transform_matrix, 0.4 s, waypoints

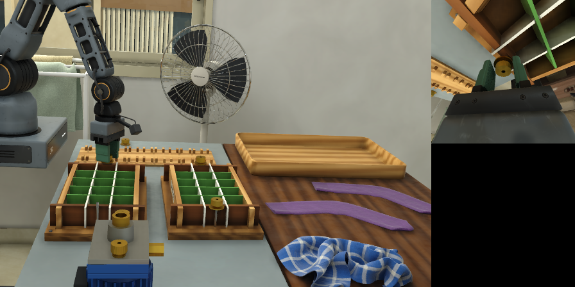R 349 -106 91, 1 0 -100, -42 -91 0, 36. Base. Camera 534 -1605 563, 8 96 -27, 100 -6 7
matrix: 0.906 -0.423 0.005 0.349 -0.423 -0.906 -0.003 -0.106 0.006 0.001 -1.000 0.091; gripper: 0.036
base: 0.000 0.000 0.000

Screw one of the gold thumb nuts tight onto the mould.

matrix: 0.894 0.449 0.005 0.349 0.449 -0.894 0.004 -0.106 0.006 -0.001 -1.000 0.090
base: 0.000 0.000 -0.001
